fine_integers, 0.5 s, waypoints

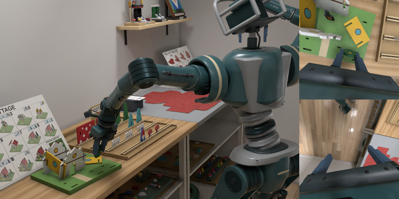R 361 -328 1257, 1 -1 -100, 58 82 0, 110. L 295 559 898, 34 15 -93, 39 -92 0, 33. Base. Camera -1127 1137 1510, 84 -48 -26, -51 -86 -3
36111,-32819,125747,9469,29885,-55,11000,29479,55913,89827,-29523,-6072,-5597,3300,0,0,0

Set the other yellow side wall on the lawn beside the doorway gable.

36128,-32801,125737,9470,29888,-51,11000,38283,37987,89741,-29221,-7260,-5389,0,7,11,1
